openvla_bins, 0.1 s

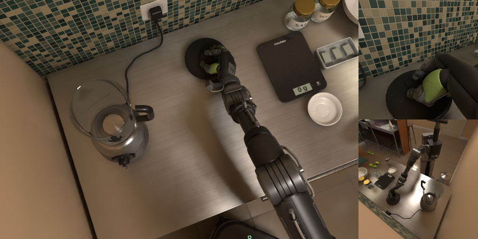R 91 -202 1160, -63 -28 73, 47 -88 6, 32, tips 17 24 113, 24 61 112, 6 84 115, -12 46 58, -25 44 53. Camera 2039, 1 -23 -97

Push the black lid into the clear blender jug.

128 127 124 128 128 128 67 127 126 128 128 129 128 128 128 128 128 128 127 128 128 128
